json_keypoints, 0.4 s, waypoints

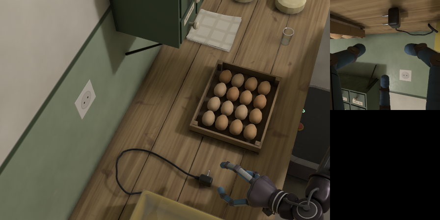R 435 707 106, 88 -29 -39, 46 75 47, 74, tips 0 -45 146, 39 23 147, -39 23 147. Camera 406 1142 1139, 24 -47 -85, -92 -38 -4
{"arm": {"points": [330.2, 741.3, 153.0, 413.7, 670.9, 84.2, 456.9, 742.2, 128.6], "thumb": [0.0, -45.1, 146.4], "index": [39.0, 22.6, 146.5], "middle": [-39.4, 22.6, 146.5]}}

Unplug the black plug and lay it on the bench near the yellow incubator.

{"arm": {"points": [270.8, 727.0, 161.0, 361.8, 659.8, 98.8, 398.5, 735.2, 143.6], "thumb": [0.0, -45.4, 146.2], "index": [39.0, 22.8, 146.3], "middle": [-38.8, 22.1, 146.2]}}
